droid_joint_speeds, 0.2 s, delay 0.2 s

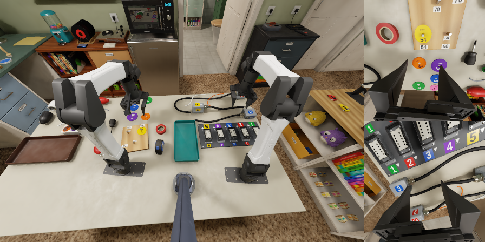R joints 0 27 70 84 89 2, 399 -297 127, -3 1 -100, 4 100 1, 75. L joints 4 7 98 75 90 5, 322 277 117, 1 0 -100, 0 100 0, 75. Camera -87 4 636, 58 3 -81, 6 -100 0

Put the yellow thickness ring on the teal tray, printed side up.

[0.00, 0.00, 0.00, 0.00, 0.00, 0.00, 0.00, 0.13, -0.20, 0.67, -0.47, 0.00, 0.12, 0.00]
